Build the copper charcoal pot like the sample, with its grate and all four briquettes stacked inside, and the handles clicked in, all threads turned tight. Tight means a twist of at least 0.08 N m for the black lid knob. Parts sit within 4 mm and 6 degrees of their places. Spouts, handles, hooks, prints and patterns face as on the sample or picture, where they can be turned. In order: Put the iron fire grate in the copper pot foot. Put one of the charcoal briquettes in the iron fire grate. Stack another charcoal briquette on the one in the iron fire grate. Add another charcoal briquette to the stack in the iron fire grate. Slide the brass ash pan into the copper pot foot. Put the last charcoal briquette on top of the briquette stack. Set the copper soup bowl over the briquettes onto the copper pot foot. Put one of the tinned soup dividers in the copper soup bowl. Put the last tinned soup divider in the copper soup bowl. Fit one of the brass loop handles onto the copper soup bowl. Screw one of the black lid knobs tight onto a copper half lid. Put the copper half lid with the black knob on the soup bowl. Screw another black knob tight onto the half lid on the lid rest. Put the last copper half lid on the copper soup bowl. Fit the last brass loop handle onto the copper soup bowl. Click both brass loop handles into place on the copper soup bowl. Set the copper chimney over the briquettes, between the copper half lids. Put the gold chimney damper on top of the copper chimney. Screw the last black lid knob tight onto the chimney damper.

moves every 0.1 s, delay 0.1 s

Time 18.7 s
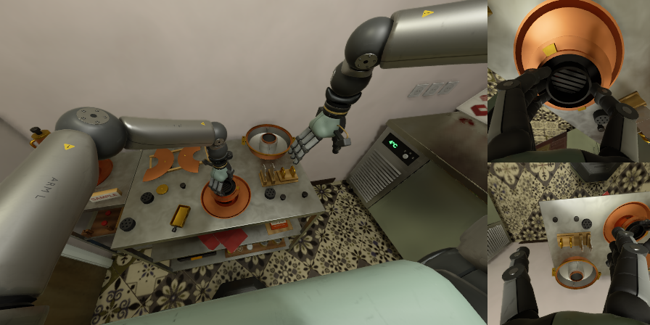C548 R561596346500600499402500482126t500425645i523574647m500574647r477574647e612502295 L479658354502600499556500583068t500544645i523465646m500458647r477464646e431549309 E490548

Lt500524497i500485500r500489500
L499501498i500484500m500487500
Lt500525496r500488500
L499493498i500483500m500486500
L499482498t500526496
L488475495i500483500m500486499r500487500
L471480489501499500500t500508499i500491500m500496499
L458489484500498500500t500487502i500503500m500507499r500501500
L451497481500498500500t500482503m500511500r500504500
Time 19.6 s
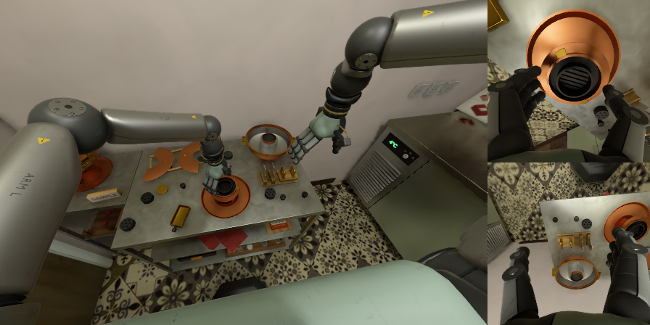C548 R561596346500600499402500482126t500425645i523574647m500574647r477574647e612502295 L473650352501600500556499583102t500566642i523449646m500446647r477453646e423544307 E490548

L448502481500498500500i500505500m500505500
L449504481500498500500t500493501i500505500m500504500r500503500
L448505480500497500500t500498500m500503500
L448505480t500499500e464497478
L449505480500498500500t500497500
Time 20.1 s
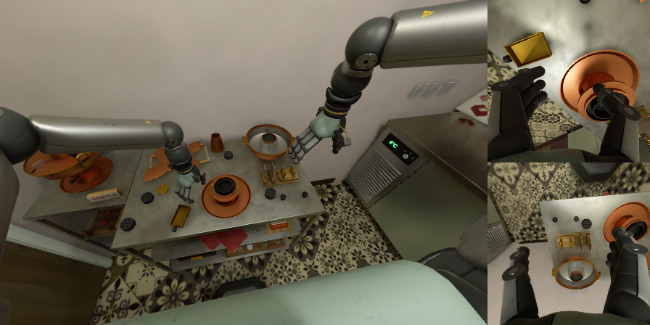C548 R562596346500600499402500482126t500425645i523574647m500574647r477574647e612502295 L447651342501600500552499585077t500549645i523456646m500455647r477456646e400542297 E490548

L449506481500498501500t500496500
L449506481500498501500t500495500i500503500m500503500r500503500e467509473
L447506481500497501500t500499500i500501500m500501500r500501500e466511469
L447506480t500498500i500501500m500501500r500501500e468511467
L448506480500498500500t500499500i500499500m500499500r500499500e471512466
